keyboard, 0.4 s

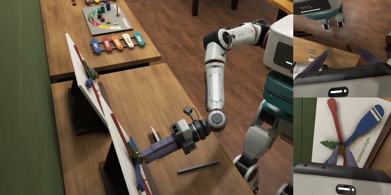R -23 816 736, -90 34 -27, 29 93 21, 27. L 483 564 804, 0 100 0, 68 0 -74, 128. Base. Camera 997, -2 61 79, 100 3 0

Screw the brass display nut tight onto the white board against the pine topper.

R> k37 e14 l11 x27
